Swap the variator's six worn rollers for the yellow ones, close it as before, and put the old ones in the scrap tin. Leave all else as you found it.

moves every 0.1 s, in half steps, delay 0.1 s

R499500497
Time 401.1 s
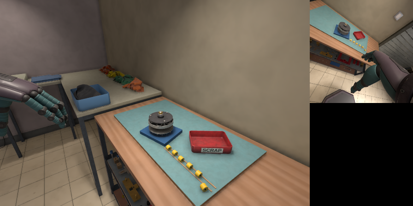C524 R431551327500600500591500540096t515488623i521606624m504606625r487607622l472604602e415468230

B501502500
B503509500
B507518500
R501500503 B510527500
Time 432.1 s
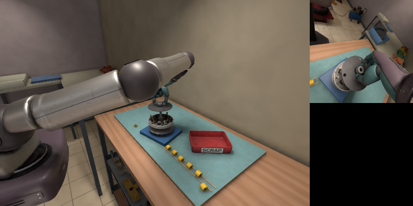C524 R504583428500600500408500538016t515525624i515567626m506544564r490542557l478541552e491531342

R455532590
R453546594
R452554591
R454560589
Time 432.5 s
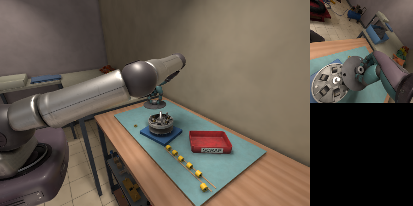C524 R497589443500600500408500538016t515525624i515567626m506545563r490542556l478542551e489533353

R456562586
R457568584e478552581
R457572580e476558577
R462580573
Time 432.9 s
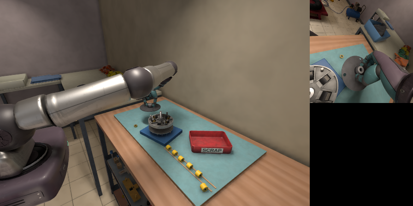C524 R490600457500600499408500538016t515525624i515567626m506545563r490542556l478542551e486540367

R464584565
R474586547
R483580530
R491566513
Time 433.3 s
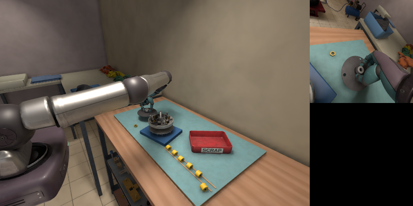C524 R485614468500600499408500538016t515525624i515567626m506545563r490542556l478542551e482550378

R496550502t501518495i502482495
Rt501506499i501494499
R499510497t500499500i500501500
Rt500497500i500503500
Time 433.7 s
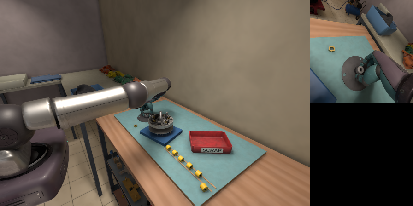C524 R484623469500600500408500538018t515524625i515568626m506545563r490542556l478542551e480555381

Rt500495500i500505500
Rt500493500i500507500m500499505r500500503l501498502
Rt500496500i500505500m500499506r500499504l501497503
Rm500500506r500500506l500499504
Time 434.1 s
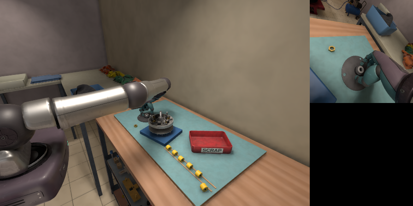C524 R484623469500600500408500538026t515518625i515574626m506544565r490542557l478541552e480555381

Ri500501499m500500506r500499504l500499503
Ri500500499m500499505r500500504l500500502
Rt500501500m500499504l500500502
Rl500500502
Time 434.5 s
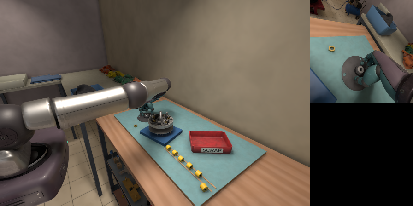C524 R484623469500600500408500538027t515518624i515576625m506544573r490541563l478539556e480555381

Rr500500502
Rl500500502
hold
Rr500499501l501500502
hold
R499486497
R499464497500498500500
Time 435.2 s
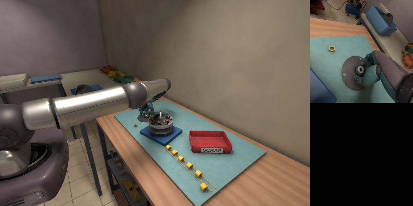C524 R484623469500600500408500538026t515519624i515576625m506543574r490541566l479539559e480555381

R507436486500496500500t500503499i500499500
R520412465500492500500t501510498i501491499m500500499r500500498l500500499
R537400440500490500500t500504500i500496500m500500501r499500500l500499500
R549402418500486500500i500497501l500500501e527452444
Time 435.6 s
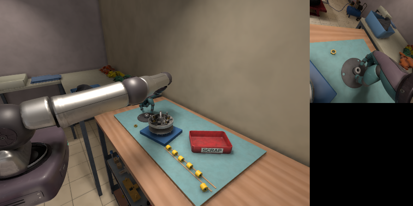C524 R486613466500600500407500536018t516524623i516571625m506543573r490541565l479539559e481550379

R560414401500486500500t499501501i499498501m500500501r500500501l500500501e531458432
R567426391500484500500t499500500i500499500e530468429
R570440386500484500500t500508498i500492498m500500498r500500499l500500498e526468428
R571456384499486502500t500502499i500496499m499500500r500499500l500500499e522476433
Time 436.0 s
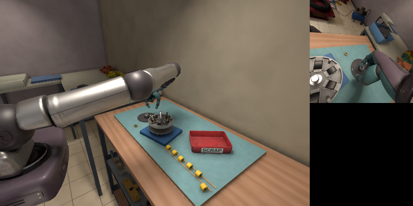C524 R496599451500600500404500528017t515525624i515569625m507543574r490540566l479539560e486542368

R560478398499488502500t501510498i501489498m500500498r500500498l500500498e518488443
R546502423499490502500t501515496i502484495m500500497r500500497l501500497e513504458
R527514451t500499501i500501501m500500501r500500501l500500501
R514512475498496499500t500499501i500501501m500500501r500500501l500500501
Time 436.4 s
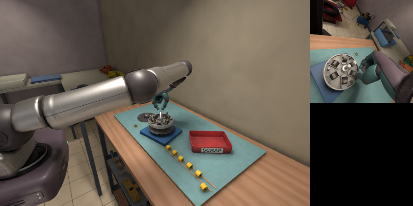C524 R506596435500600500402500521000t516537621i517555622m506543571r490540563l479539557e490540358

R503506488t499490503i498511503m500500502r500500502l500500502
Ri499505501m500500501r500500501
hold
hold
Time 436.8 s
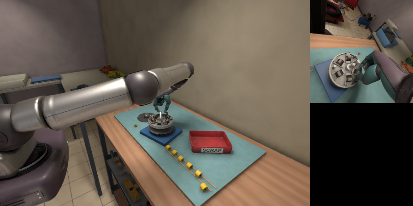C524 R507597433500600499402500520011t515528624i515565625m506543574r490540566l479539559e490540356

R498512499
R498524499
R499534497
R499534497
R499524497
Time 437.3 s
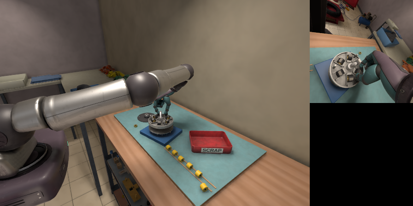C524 R507600433500600499402500520011t515528624i515565625m506543574r490540566l479539559e490542356

hold
hold
Rt500505500i500497500
hold
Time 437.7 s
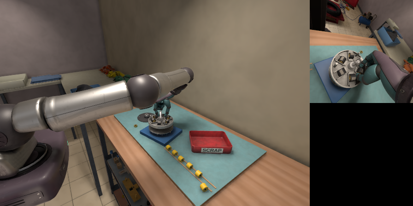C524 R507604433500600499402500520011t515528624i515565625m506543574r490540566l479539559e491543356

Ri500497500
Rt500504500i500497500
Rt500504500i500496500
Rt500502500i500498500
Rt501507498i501493498m500500498r500501498l500500499
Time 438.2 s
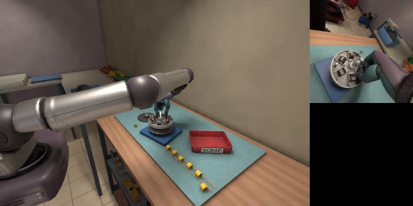C524 R507604433500600499402500520005t515533625i515562626m506543574r490540566l479539559e491543356

Rt501512496i502488496m500500497r500500497l501500497
R498496499t501513495i502487495m500500497
R498478499t501515495i502486495m500500497r500500497l501501497
R499456497m500500497r500500497l501501498
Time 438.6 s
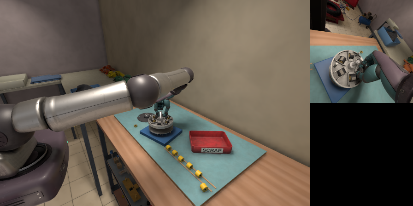C524 R507603433500600499402500520003t515534624i516560625m506543571r490540563l479539557e491543356

R508432491500508500500m500500497l501501498
R520422480500518500500i502487496m500500497r500500497l500500498
R546440459500530500500
R570468441502540501500m500500497r500501497l500500498e511492440
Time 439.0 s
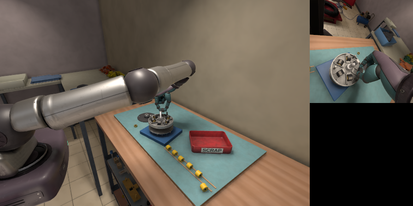C524 R509593432500600499403500526003t515534624i515561625m507544568r490540560l479540554e490539355

R585502429502546501500e515510433
R590522425500548500500t502514496m500500497l500501498e513518432
R590534425500550500500m500500497r499501498
R589542427500550500500
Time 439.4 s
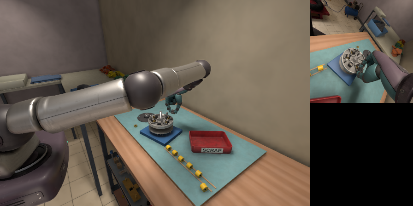C524 R523593421500600500413500549003t515534624i515561625m507544565r490541558l479540552e492538345

R586548427501550498500
R585550429501548498500i502486495m500501499r500502499l500501499
R581554431501548498500
R578556436500546500500
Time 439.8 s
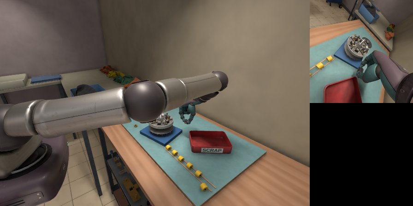C524 R537601409500600500430500571003t515534624i515561625m507544563r490542556l478541551e494542335

R561552447500540500500
R544544462500530500500
R524528478498518499500
hold
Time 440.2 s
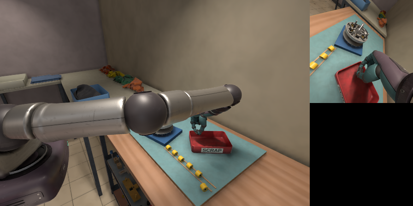C524 R547610401499600500447499585004t515534624i515561625m507545562r490543556l478542550e494546329

hold
hold
R498498499501500498500
hold
hold
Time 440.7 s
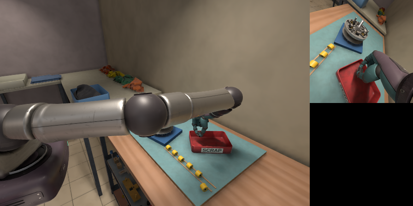C524 R548611400500600499449500586004t515534624i515561625m507545562r490543556l478542550e494547329

hold
R498510499
R498524499
R498538499
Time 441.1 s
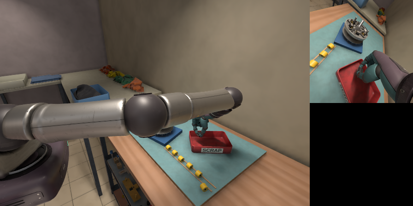C524 R548612400500600500449500586004t515534624i515561625m507545562r490543556l478542550e494547328

R498544499e502534504
R497542498
R498536499t501510497i502489497
R498522499t500504499i500496499
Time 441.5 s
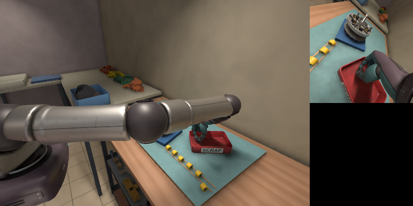C524 R548619400500600500449500586004t515534624i515561625m507545562r490543556l478542550e495551329

Rt500499500i500501500
Rt500497500i500503500
Rt500496500i500504500
hold
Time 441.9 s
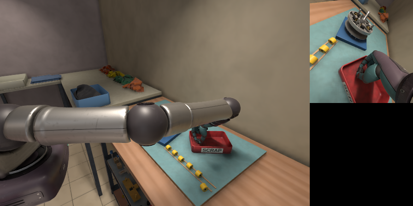C524 R548621400500600500449500586007t515532624i515563625m507545562r490543556l478542550e495553329

Rt500496500i500501500m500500502r500499502l500499501
Rm500499507r500496504l501498505
R498494499i500501500m500499509r500499505l500499504
R498480499r500499503l501498504
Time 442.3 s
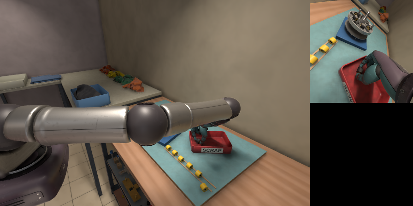C524 R548621400500600500449500586012t515528624i515565626m507544567r490541558l478540553e495553329

R497462498m499500505r500501505l500499504
R486446493l501499504
R470438483m500500502l500500504
R443450467r500500502
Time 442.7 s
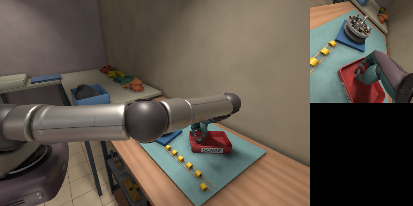C524 R547615400500600500449500586013t515527624i515567626m506543573r490541564l479539558e494550328

R419468452m500500501
R400490441r500499501
R393504437500498500500r500499501e465472386
R396516439e463482397
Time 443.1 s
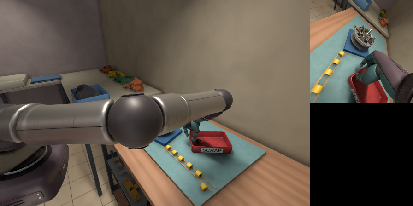C524 R535610392501600500449501586013t515527624i515567626m506543574r490541565l478539560e491541312

R406522446
R428526460501498503500
R449526472
R471520486
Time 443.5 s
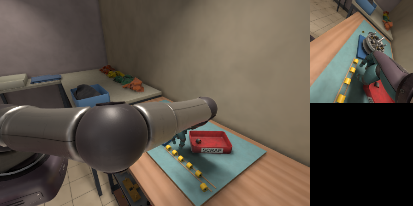C524 R521614384500600500448500585013t515527624i515567626m506543574r490540566l478539560e485538297

R486510493
hold
hold
hold
hold
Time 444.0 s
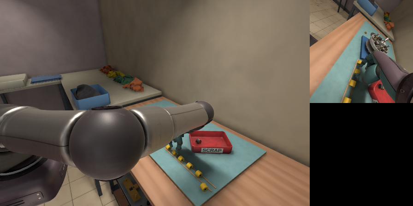C524 R518616383499600500448500585013t515527624i515567626m506543574r490540566l478539560e484539295

hold
R499498502
hold
R499500502
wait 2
R498510499500498500500
R498522499500496500500
R498530499
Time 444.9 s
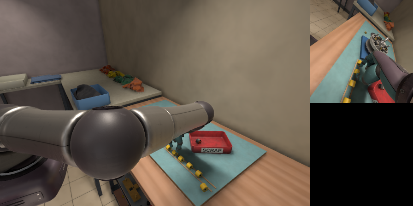C524 R518616383499600500448500585013t515527624i515567626m506543574r490540566l478539560e484539295

R497528501
R497520501
hold
hold
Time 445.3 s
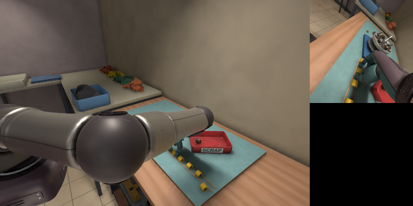C524 R518621383499600500446500584013t515527624i515567626m506543574r490540566l478539560e485542296

Rt500505500i500494500
hold
Rt500505500i500494500
Rt500504500i500494500
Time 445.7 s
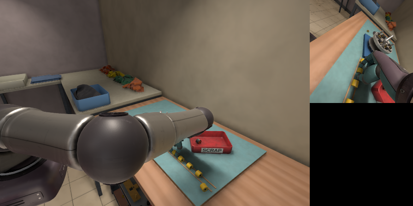C524 R518622383499600500446500584008t515531624i515563626m506543574r490540566l478539560e485542296

Rt500502499i500497499
Rt501507498i502492497m500500499r500500499l501500499
Rt501512496i502487495m500500497r500500497l501500497
Rt501515495i502486495
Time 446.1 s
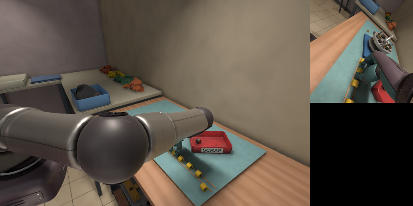C524 R518622383499600500446500584005t515532624i516560626m506543574r490540566l478539560e485542296

R498494499m500500497r500500497
R497478501m500500497r500500497l501500497
R497454505501496498500m500500497
R492428523501484498500m500500497r500500497
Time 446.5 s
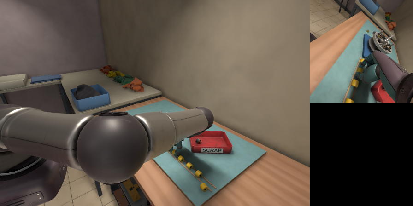C524 R518621383499600500446500584004t515533624i516560625m506544570r490540562l479539556e485542296

R488410547500472500500m500500497r500500497l500500498
R482400574500462500500e523470575
R479400591500458500500t502513496m500500497r500501498l500501498e527472594
R475404601500456500500e529478610
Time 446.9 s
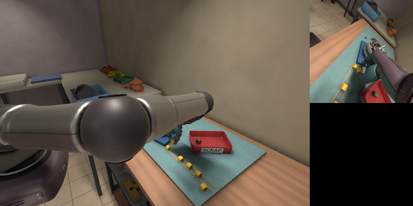C524 R517608389500600500436500577004t515533624i516560625m506544567r490540559l479539554e486536301

R473410607500454500500m500500497r499501498e525482619
R471418613500454500500m500501498r499501499l500501499e522488634
R470426619500454500500e514492643
R468446625500456500500e508502656
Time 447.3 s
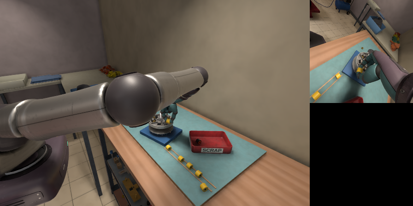C524 R513593406500600500419500558004t515533624i516559625m506544564r490541557l479540552e491533320

R468468625500456500500r500501499l500501499e498514659
R472510608500458500500e493532646
R478546584500462500500e491546623
R486564551500468500500
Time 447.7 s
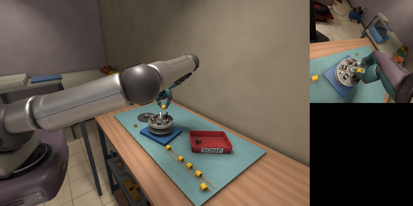C524 R509587427500600500407500536004t515533624i516559625m507545563r490542556l478542551e491534345

R492562523501476498500
R496542507501486498500
hold
hold
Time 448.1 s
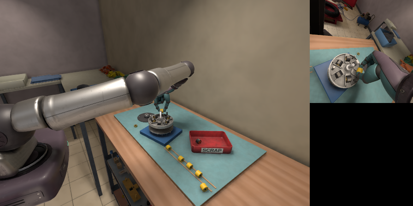C524 R507597433500600500402500521004t515533624i516559625m507545563r490542556l478542551e490540356

hold
hold
R499498497
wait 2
R501498496
hold
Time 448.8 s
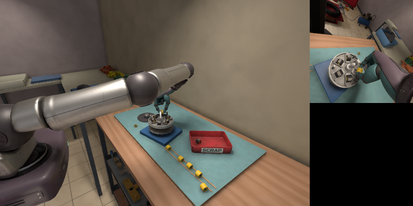C524 R507598434500600500402500520004t515533624i516559625m507545563r490542556l478542551e490541356

hold
R498504496
R498512496
R498518496500502500500
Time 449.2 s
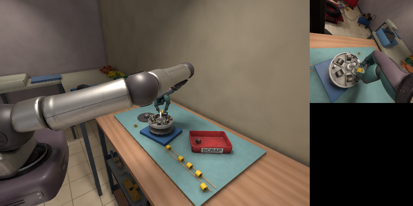C524 R507598433500600500402500520004t515533624i516559625m507545563r490542556l478542551e490541356

R499522497
R499520497
R499518497
R499512497
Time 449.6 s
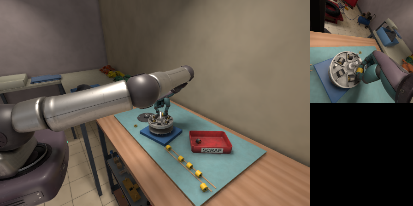C524 R507602433500600500402500521004t515533624i516559625m507545563r490542556l478542551e491542355

hold
hold
R498500499
hold
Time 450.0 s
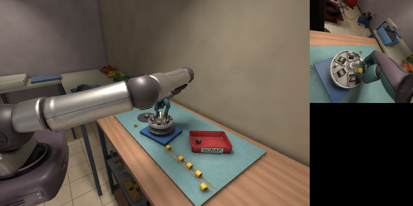C524 R507603433500600500402500521004t515533624i516560625m507545563r490542556l478542551e491543355

hold
hold
Rt501510497i502490497r500501500
Rt500504499i500497499
Rt500499500i500501500r500499500
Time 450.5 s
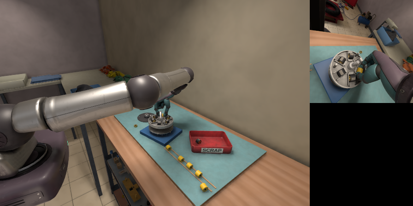C524 R507603433500600500402500521005t515533624i516560625m507545563r490542556l478542551e491543355

Rt500497500i499503500r500499500
Rt500496500i500503500
hold
Rt500499500i500502500m500500502r500499502l500499501
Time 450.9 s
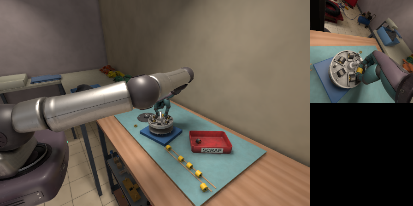C524 R507603433500600500402500521010t515529624i515563625m507545563r490542556l478542551e491543355

Rm500499505r500499506l501497503
R499496497i499502500m500499504l501498505
R499482497t500499500m500499507l500499503
R499468497500502500500r500500502l500500502
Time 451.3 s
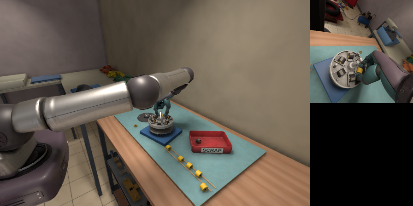C524 R507603433500600500402500521011t515529624i515565625m507544567r490540561l479539555e491543355

R501464496500512500500m500500505r500500502l500500502
R502470494500524500500r500500502
R505480492500534500500i500499500m500500502r500500502
R507488490500540500500r500500502l500500502
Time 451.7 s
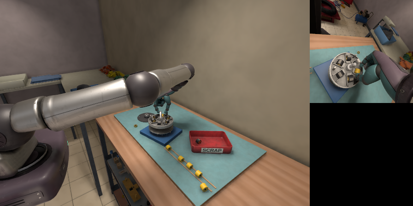C524 R507598433500600500404500529012t515528624i515566626m507543573r490540564l478539557e491540353

R508490488500544500500r500500502e509492446
R510492488500546500500
R510492488500546500500l501500501
R510494488502546501500
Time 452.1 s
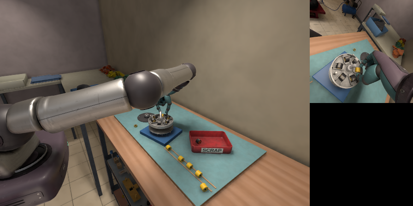C524 R509597431500600499414500551011t515528624i515565626m507543574r490540566l478539559e492538345

R509494489502546501500
R510496488501546498500
R510496488501546498500
R509498487500546500500
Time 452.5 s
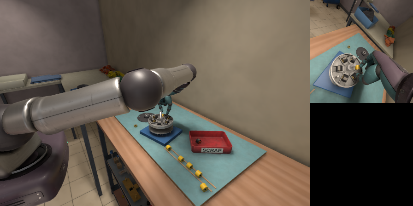C524 R511596430500600500431500572011t515528624i515565626m507543574r490540566l479539559e492535336

R509498487500548500500
R510500488500546500500
R509502489501546498500
R505506492502544501500e490478465
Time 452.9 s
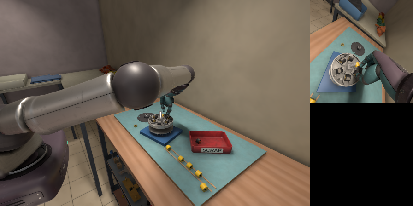C524 R513596428500600499452501588011t515528624i515565626m507543574r490540566l479539559e491530329

R502504494502532501500e494486477
hold
hold
hold
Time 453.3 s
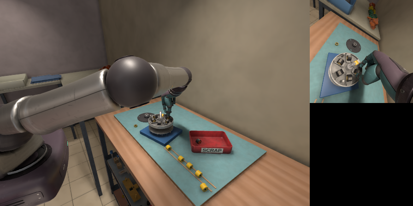C524 R513597427499600500468500595011t515528624i515565626m507543574r490540566l479539559e489527324

hold
R500512500
R499526502
R499536502
R497536501
